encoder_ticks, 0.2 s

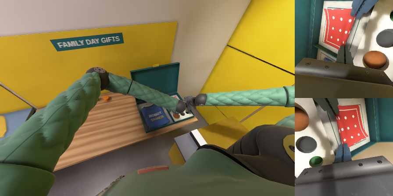R joints 84 89 -124 124 38 -29 -27, 546 -488 30, 51 21 -83, 86 -5 51, 3. L joints 81 -13 -118 96 42 -72 38, 549 -387 31, 52 -19 -83, -85 -6 -52, 2. Torso joints 766. Base. Head -18 48. Camera 135 -35 723, 63 -20 -75, -31 -95 0
3003,3059,633,3464,2482,1723,1736,3,2975,1899,709,3140,2523,1229,2479,2,766,0,0,2048,1844,2593

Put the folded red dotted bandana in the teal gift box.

2998,3057,630,3463,2458,1729,1755,5,2958,1905,717,3138,2510,1220,2469,5,767,0,0,2048,1843,2593
